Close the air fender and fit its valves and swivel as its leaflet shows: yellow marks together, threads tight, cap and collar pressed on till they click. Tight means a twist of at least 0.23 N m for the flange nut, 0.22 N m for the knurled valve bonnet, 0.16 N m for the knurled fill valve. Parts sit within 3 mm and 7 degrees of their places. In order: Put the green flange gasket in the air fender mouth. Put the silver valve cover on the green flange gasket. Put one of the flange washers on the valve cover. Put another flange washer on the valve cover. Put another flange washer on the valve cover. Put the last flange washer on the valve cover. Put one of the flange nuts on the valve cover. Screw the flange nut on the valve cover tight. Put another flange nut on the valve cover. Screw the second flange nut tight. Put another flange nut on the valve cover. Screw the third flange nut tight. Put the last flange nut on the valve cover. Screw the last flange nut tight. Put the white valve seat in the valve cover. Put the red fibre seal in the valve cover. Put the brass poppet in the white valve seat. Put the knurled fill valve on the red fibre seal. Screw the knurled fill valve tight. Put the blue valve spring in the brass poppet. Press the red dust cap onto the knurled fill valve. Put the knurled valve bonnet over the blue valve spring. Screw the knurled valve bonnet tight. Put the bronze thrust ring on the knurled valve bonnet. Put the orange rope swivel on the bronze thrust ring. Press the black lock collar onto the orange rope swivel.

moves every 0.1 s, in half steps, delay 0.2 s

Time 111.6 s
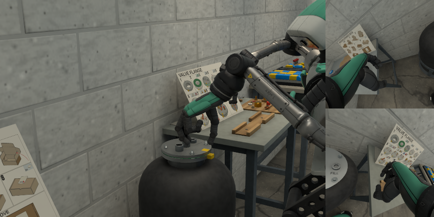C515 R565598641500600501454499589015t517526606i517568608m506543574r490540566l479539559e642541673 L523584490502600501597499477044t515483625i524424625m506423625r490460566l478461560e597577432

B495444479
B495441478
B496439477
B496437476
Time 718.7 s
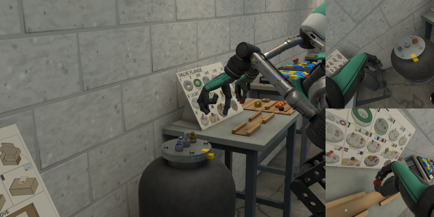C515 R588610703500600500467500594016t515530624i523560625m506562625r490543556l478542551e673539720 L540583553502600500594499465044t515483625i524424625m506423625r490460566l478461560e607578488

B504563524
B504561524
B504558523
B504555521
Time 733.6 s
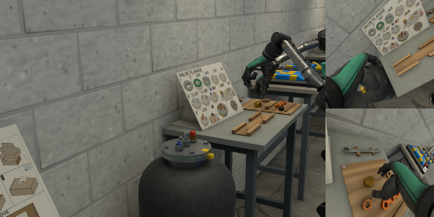C515 R631624783500600500486500599054t515512625i524581625m506581625r490540566l479539559e715549773 L596583654502600500583499444044t515483625i524424625m506423625r490460566l478461560e644578573

hold
R498500500
hold
hold
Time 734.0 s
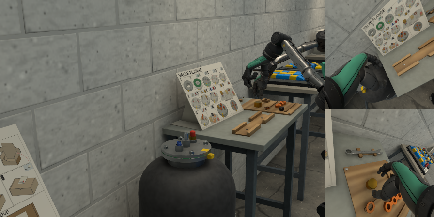C515 R629624783500600500486500599054t515512625i524581625m506581625r490540566l479539559e713550771 L596583654502600500583499444044t515483625i524424625m506423625r490460566l478461560e644578573

hold
R500514500
R498530500
R498538498500502500500
R498536500
R500530500
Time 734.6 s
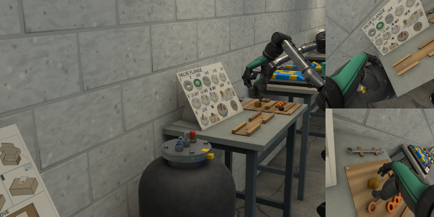C515 R628628783500600500486500599054t515512625i524581625m506581625r490540566l479539559e712551771 L596583654502600500583499444044t515483625i524424625m506423625r490460566l478461560e644578573

R502522500
hold
hold
hold
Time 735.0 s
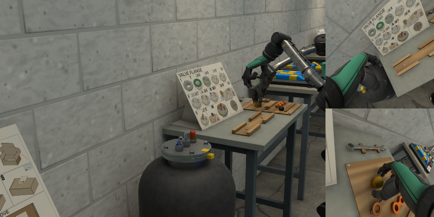C515 R629634783500600500487500599054t515512625i524581625m506581625r490540566l479539559e711555771 L596583654502600500583499444044t515483625i524424625m506423625r490460566l478461560e644578573

Rt500507500i500495500m500495500
R500500500
Ri500495500m500495500
Rt500505500i500495500m500495500
Rt500504500i500495500m500495500
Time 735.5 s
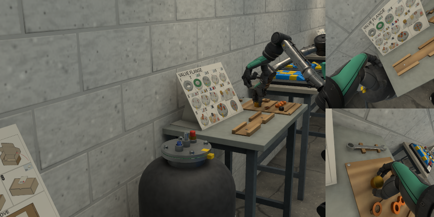C515 R628634783499600500487500599045t515517625i524577625m506577625r490540566l479539559e711555771 L596583654502600500583499444044t515483625i524424625m506423625r490460566l478461560e644578573

Rt500504500i500495500m500495500
Rt500500499i500495500m500495500
Rt500501499i499500500m500499499
Rt500511497i499496499m500496498r500500499
Rt501522495i499493498m500492497r500500497l501500497
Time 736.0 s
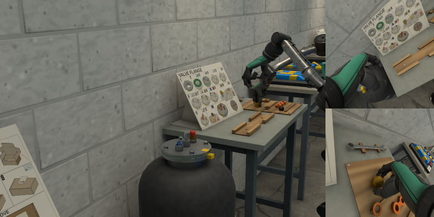C515 R628634783499600500487500599036t515520625i524571625m506571626r490540566l479539559e711555771 L596583654502600500583499444044t515483625i524424625m506423625r490460566l478461560e644578573

Rt502528492i499488497m500488496
Rt502525493r500500497
R500498500r500500497l501500498
Rl500500498
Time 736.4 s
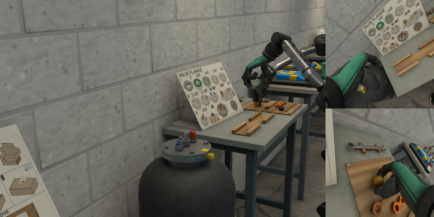C515 R628634783499600500487500599033t515523624i524571625m506571625r490540563l479539557e711555771 L596583654502600500583499444044t515483625i524424625m506423625r490460566l478461560e644578573

Rr500500497l500500498
Rl500500498
Ri498487497r500501497l500501498
R500492500
R500480500
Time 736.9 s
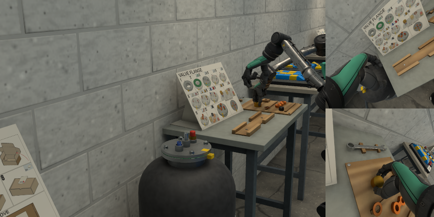C515 R628634783499600500487500599033t515523624i524571625m506571625r490540559l479539554e711555771 L596583654502600500583499444044t515483625i524424625m506423625r490460566l478461560e644578573

R502460500500498500500t503524493r500501498l500501498
R504442499
R520432492498480500500
R549434481498450500500r499502499l500501500e582442541 Le500500500
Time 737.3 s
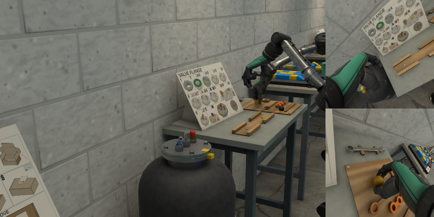C515 R629629783499600500486500599033t515523624i524571625m506571625r490542557l478541552e712553771 L596583654502600500583499444044t515483625i524424625m506423625r490460566l478461560e644578573

R576444474500426500500
R592456469500414500500
R594466468498412500500
R588468467498412500500
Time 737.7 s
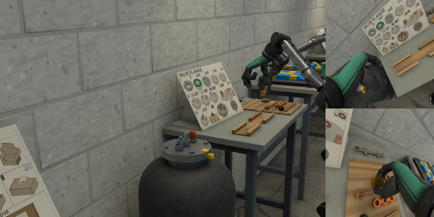C515 R639616778499600500451499587033t516523624i524571625m506571625r490543556l478542551e727542778 L596583654502600500583499444044t515483625i524424625m506423625r490460566l478461560e644578573

R575472472498424500500
R559480479498440500500
R537488487498462500500e559506502
R518494493498482500500e525496497
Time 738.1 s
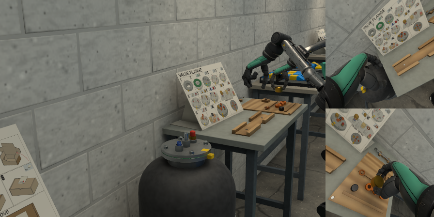C515 R656610772499600500412499547033t516523624i524571625m506571625r490543556l478542551e755541784 L596583654502600500583499444044t515483625i524424625m506423625r490460566l478461560e644578573

Re505494497
hold
hold
hold
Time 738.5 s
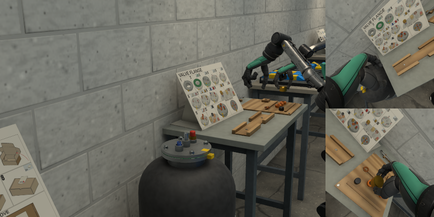C515 R660610771500600499406500535033t516523624i524571625m506571625r490543556l478542551e763542784 L596583654502600500583499444044t515483625i524424625m506423625r490460566l478461560e644578573

hold
R502500500
hold
hold
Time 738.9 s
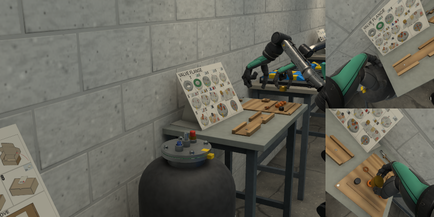C515 R660609771500600499407500536033t516523624i524571625m506571625r490543556l478542551e763542784 L596583654501600500583499444044t515483625i524424625m506423625r490460566l478461560e644578573

hold
B500501500
B500504502
B501510504
B501515505
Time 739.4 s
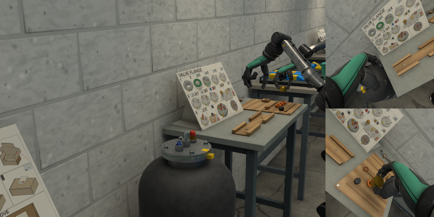C515 R660610771500600499407500536033t516523624i524571625m506571625r490543556l478542551e763542784 L596583654501600500583499444044t515483625i524424625m506423625r490460566l478461560e644578573

Rt501524493 B502520507
B502525509
B502531511
B502535512
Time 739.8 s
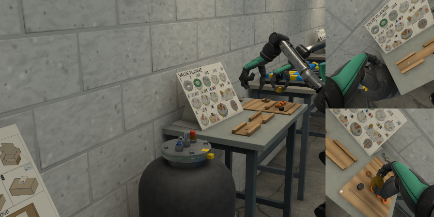C515 R653609765499600499406500534033t515523624i524571625m506571625r490543556l478542551e757542781 L591583647501600500584499445044t515483625i524424625m506423625r490460566l478461560e641578568

B502540514
B503544515
B503548517
B503551519
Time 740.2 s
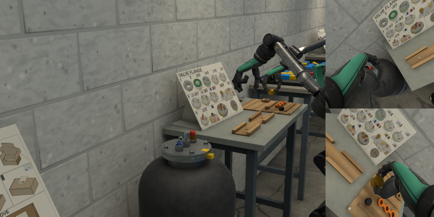C515 R638610752500600499405500530033t515523624i524571625m506571625r490543556l478542551e743542772 L581583632501600500586499448044t515483625i524424625m506423625r490460566l478461560e634578556

B503555520
B504558520
B503561521
B503563522
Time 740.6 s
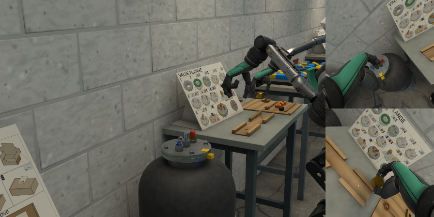C515 R618610732500600499403500525033t515523624i524571625m506571625r490543556l478542551e722542759 L567583610501600500588499453044t515483625i524424625m506423625r490460566l478461560e625578536

B504565523
B504566524
B503567524
B503567524
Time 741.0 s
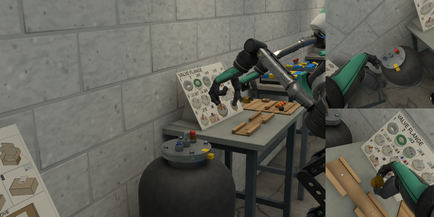C515 R594609707500600499402500519033t515523624i524571625m506571625r490543556l478542551e697542741 L552583581501600500591499459044t515483625i524424625m506423625r490460566l478461560e614578513

B504568524
B504567524
B504567523
B504566523
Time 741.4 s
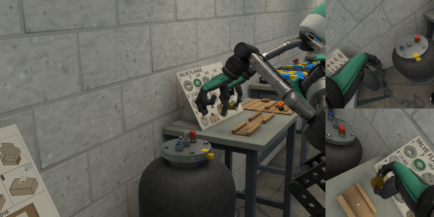C515 R572609678500600499401500512033t515523624i524571625m506571625r490543556l478542551e672542719 L538583550501600500594499465044t515483625i524424625m506423625r490460566l478461560e605578486

B504564523
B503562522
B503560521
B503557520
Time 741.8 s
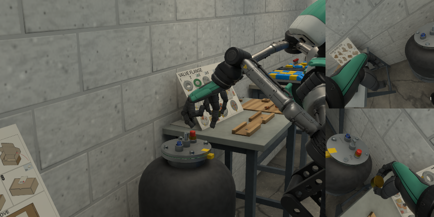C515 R551610649500600499400500505033t515523624i524571625m506571625r490543556l478542551e649542697 L526583519502600501596499472044t515483625i524424625m506423625r490460566l478461560e597578459

B503553519
Rt503524494 B503550518
B503547517
B503543515
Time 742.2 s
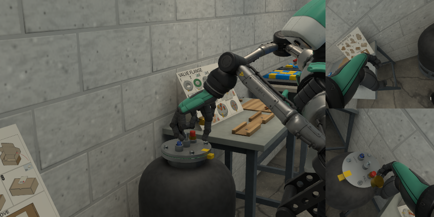C515 R536610623500600499400500500033t515523624i524571625m506571625r490543556l478542551e630542675 L518583491502600501597499477044t515483625i524424625m506423625r490460566l478461560e593578436

B502538513
B502533512
B502529510
B502524508
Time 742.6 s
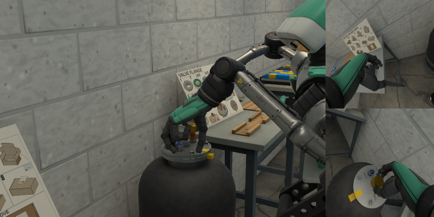C515 R525610603500600499400500495033t515523624i524571625m506571625r490543556l478542551e616542659 L513584471502600501598499481044t515483625i524424625m506423625r490460566l478461560e590578418

B501518507
B501513505
B501508503
hold
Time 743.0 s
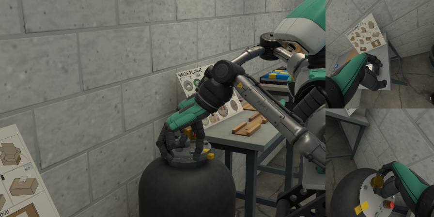C515 R520610592500600499400500493033t515523624i524571625m506571625r490543556l478542551e609542649 L511584460502600501599499484044t515483625i524424625m506423625r490460566l478461560e589578407

hold
hold
hold
hold
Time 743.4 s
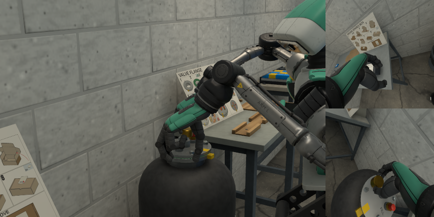C515 R519610591500600499400500493033t515523624i524571625m506571625r490543556l478542551e607542647 L510583459501600501599499484044t515483625i524424625m506423625r490460566l478461560e588578405

R487500516
R473504533
R465516544502498500500
R466526540
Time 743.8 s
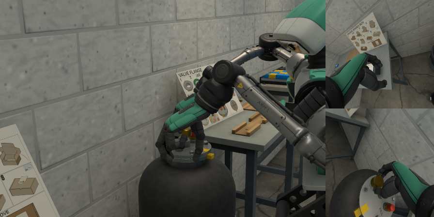C515 R517610593500600499400500493033t516523624i524571625m506571625r490543556l478542551e607542647 L510583458501600501599499484044t515483625i524424625m506423625r490460566l478461560e588578405

R476528526
R490522508
R500514500
R502508498
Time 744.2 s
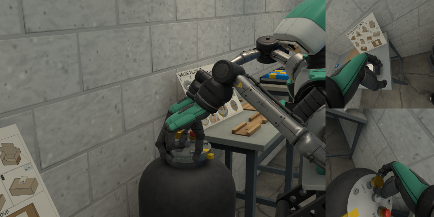C515 R512615600500600500400500492033t516523624i524571625m506571625r490543556l478542551e605544647 L510583459501600501599499484044t515483625i524424625m506423625r490460566l478461560e588578405

R502504500
R500502500
hold
hold
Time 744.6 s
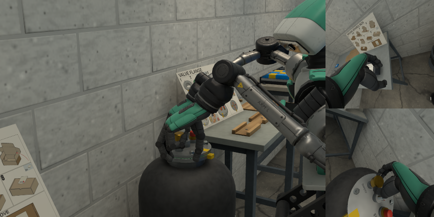C515 R512617600500600500400500492033t516523624i524571625m506571625r490543556l478542551e605545647 L510583459501600501599499484044t515483625i524424625m506423625r490460566l478461560e588578405

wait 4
R498498498
hold
Rt501524493i499487497
hold
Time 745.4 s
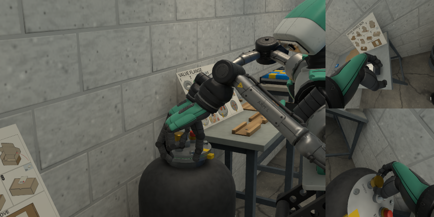C515 R511617600500600500400500492033t516523624i524571625m506571625r490543556l478542551e605545647 L510583459501600501599499484044t515483625i524424625m506423625r490460566l478461560e588578405

R502500502
R504506503
R504512503500500502500
R502516502
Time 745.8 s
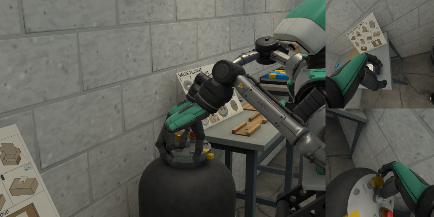C515 R512617600500600500400500492033t515523624i525571625m506571625r490543556l478542551e604545647 L510583459501600501599499484044t515483625i524424625m506423625r490460566l478461560e588578405

R502518502
R502518500
R500516500
hold
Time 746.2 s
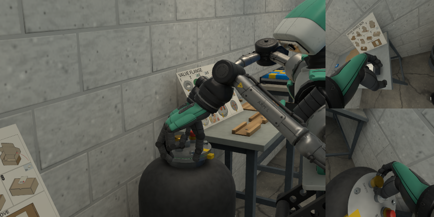C515 R512621601499600500400499492033t515523624i525571625m506571625r490543556l478542551e605547648 L510583459501600501599499484044t515483625i524424625m506423625r490460566l478461560e588578405

R500502500
hold
hold
R500500500500544498500t503521494i498489497m499489497e483508495 Le500500500
R500500500500588498500t503520495m499490497
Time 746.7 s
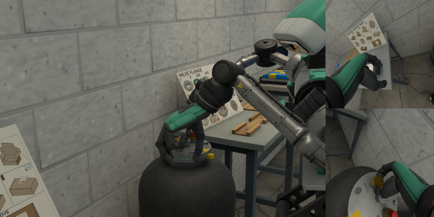C515 R512622601499600500400499492033t515523624i525571625m506571625r490543556l478542551e604548648 L510583459501600501599499484044t515483625i524424625m506423625r490460566l478461560e588578405

R500500500502608500500t503519495i498490497m499491497
R500500500502610500500t502518496i499490498m500491498
R500500502502612500500t502517496m500492498
R500498502502612500500i499491498
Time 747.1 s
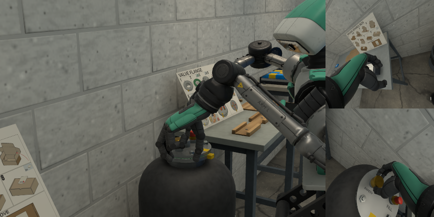C515 R512622601499600500412499548033t515523624i524571625m505571625r490543556l478542551e597549645 L511583459501600501599499484044t515483625i524424625m506423625r490460566l478461560e588578405

R500500500502610498500e422498429
R500500500502610498500t502517496m500493498
R500498502502610498500
R502500502500612498500e448506433
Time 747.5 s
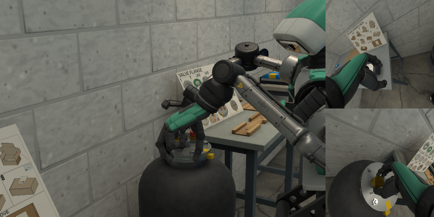C515 R511622601499600500471499596033t515522624i525571625m505570625r490543556l478542551e581549633 L510583459501600501599499484044t515483625i524424625m506423625r490460566l478461560e588578405

R502500502500612498500e455494430
R502500500502612498500e462498433
R506500501500612500500t507516496
R504500503500612502500
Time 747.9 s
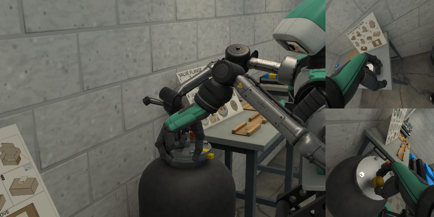C515 R511622601501600501547498588033t512523624i525571625m508572627r490543556l478542551e570550619 L510583458501600501599499484044t515483625i524424625m506423625r490460566l478461560e588578405

R502500502500610502500
R502500502500610500500
R502500502500610500500
R502500502500610500500
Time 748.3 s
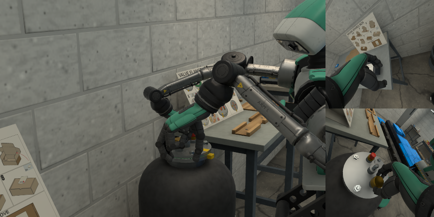C515 R512623601500600501596499528033t516522624i525571625m505570625r490543556l478542551e565556612 L510583459501600501599499484044t515483625i524424625m506423625r490460566l478461560e588578405

R502500502500610502500
R502500502500610502500e534500564
R502500502500610500500
R502500502498610500500
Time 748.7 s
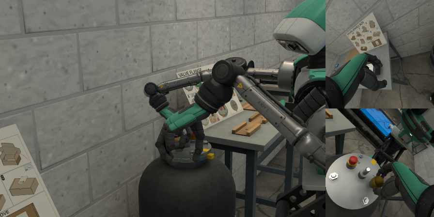C515 R512623601501600501588500452033t516522624i525571625m505570625r490543556l478542551e566561616 L510583459501600501599499484044t515483625i524424625m506423625r490460566l478461560e588578405

R502500502498610502500
R502500502500610502500
R502500502500610502500t502517497
R502500502500610502500
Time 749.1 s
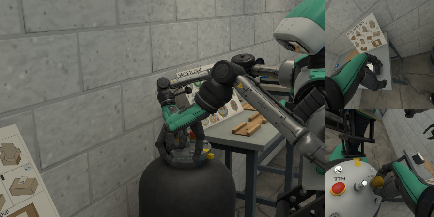C515 R512623601502600500529500404033t516522624i525571625m505570625r490543556l478542551e578560632 L510583459501600501599499484044t515483625i524424625m506423625r490460566l478461560e588578405

R502500502502610502500
R502500502502604502500
R502498500499566504500
R502496500499526504500
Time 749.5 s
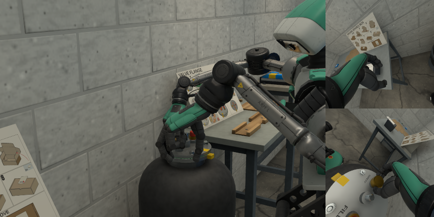C515 R512623601502600501453501412033t516523625i525571625m505571625r490543556l478542551e595556645 L511583459501600501599499484044t515483625i524424625m506423625r490460566l478461560e588578405

R500494500
R500492500500500500500
hold
hold
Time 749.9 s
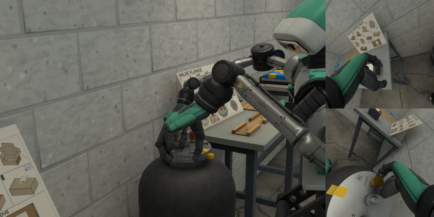C515 R512623601500600500436500423033t515523625i525571625m505571625r490543556l478542551e601552647 L510583459501600501599499484044t515483625i524424625m506423625r490460566l478461560e588578405

R500494500500494502500t501512498i499493499m500494498
R500494498500486502500t500504499i499498499m500498499
R500494498500468502500t500499500i500501500m500501500
R500492498500448500500i500501500m500502500
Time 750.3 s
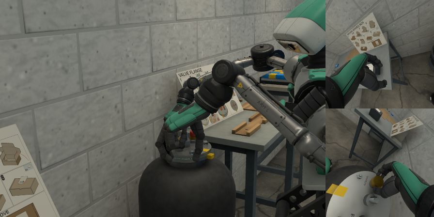C515 R512622601500600499438500421034t516523625i525572625m505571626r490543556l478542551e601553647 L510583459501600501599499484044t515483625i524424625m506423625r490460566l478461560e588578405

R502490500500422500500t500499500i500502500m500502500
R502492500500400500500t500498500i500502500m500502500
R500494498500390500500t499496500i500504500m500504500
R500494498500388498500i500502500
